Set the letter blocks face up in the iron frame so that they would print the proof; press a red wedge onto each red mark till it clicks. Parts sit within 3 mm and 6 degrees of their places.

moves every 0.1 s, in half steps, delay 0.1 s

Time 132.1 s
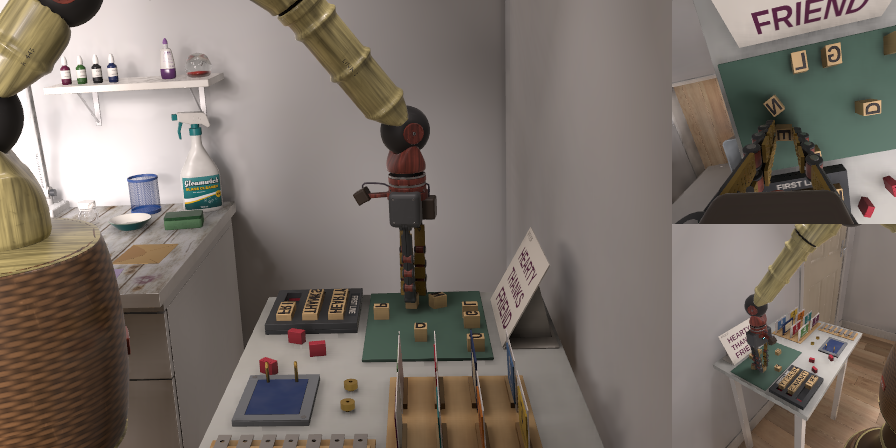C516 R523627596500600500477500403025e453482575

R478458498500518502500
R455462502500538502500
R424472505500560502500
R400480504499574504500
R386490504499582506500
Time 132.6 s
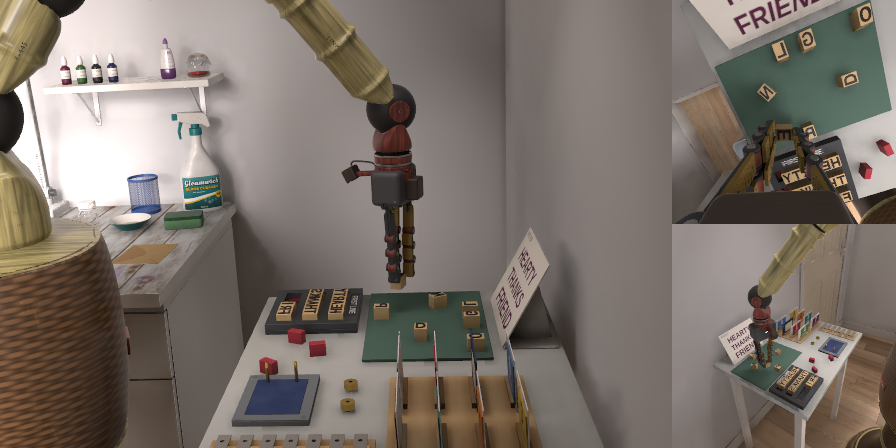C516 R515619597500600500454499411025e446473574

R386494504499584506500
R386500504499584508500
R388500502499582508500
R392502503499580508500
R400508502497574508500
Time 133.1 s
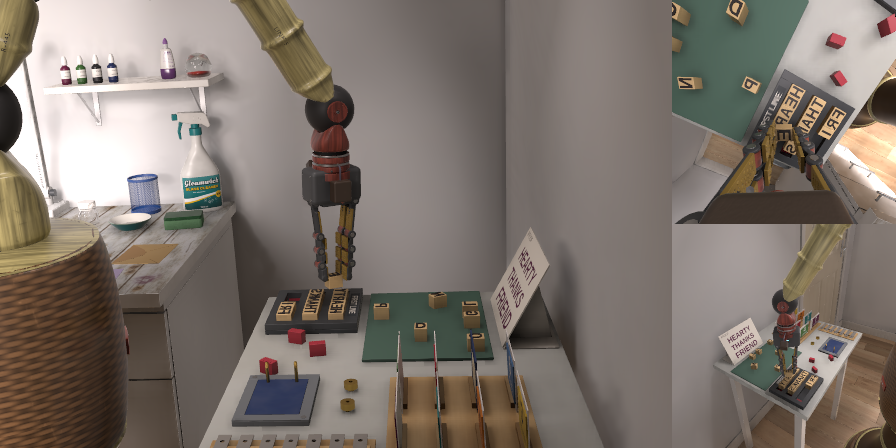C516 R487618599495600500407496463025e434463576

R422514502497560506500
R449520501497542504500
R478512500500522502500
R492504499
hold
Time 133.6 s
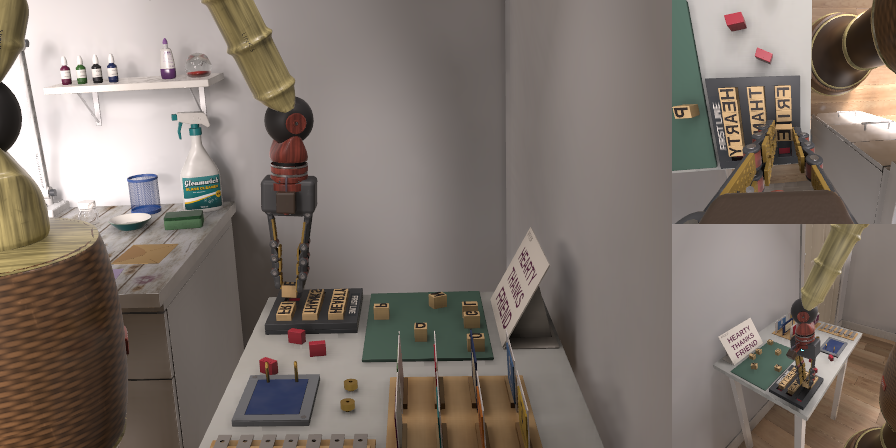C516 R470622600492600500401492508025e429461577

hold
R498496498500500500500
R500498498
R500508498
R500520498
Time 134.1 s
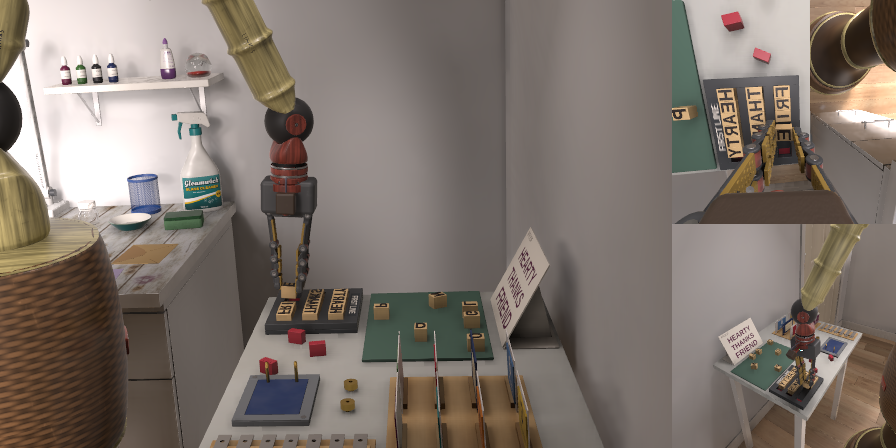C516 R470622600492600500401492509025e429461577

R498524498
R498522498500500498500
R496514497501500494500
R495510495499500492500
R495506495499500492500
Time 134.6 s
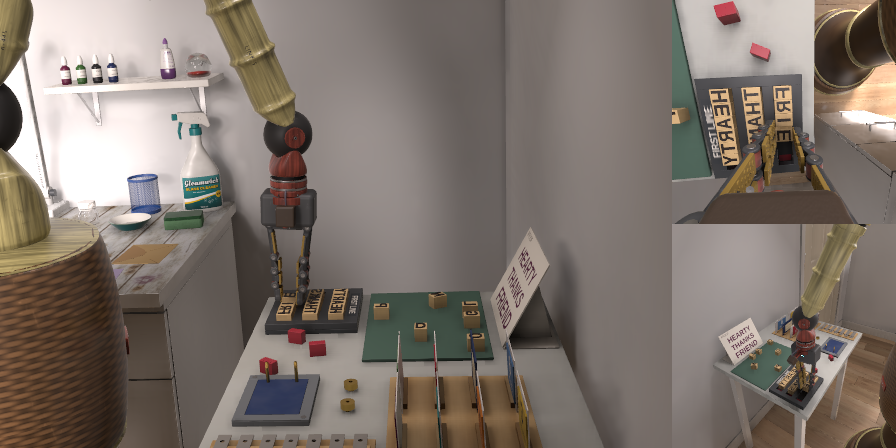C516 R470628599494600500401494509026e431465579

R497504495499500492504
hold
hold
R498496498
hold
